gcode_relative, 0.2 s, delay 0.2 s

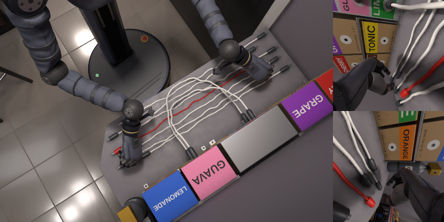R 516 -333 49, -6 -71 -70, 99 -13 5, 15, tips 15 26 124, 15 67 125, 7 43 74, -10 40 66, -21 39 59. L 600 315 50, 12 70 -70, -99 12 -5, 14, tips 15 -26 124, 15 -68 125, 7 -44 74, -10 -40 66, -22 -39 60. Camera 637 -229 1117, -15 13 -98, 64 76 0

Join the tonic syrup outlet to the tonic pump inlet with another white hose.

T1 G91 G1 X2.4 Y-0.3 Z-4.3 A0.0 B0.0 C0.0 S14.9
T2 G91 G1 X1.8 Y-0.9 Z-3.4 A0.0 B0.0 C0.0 S14.5
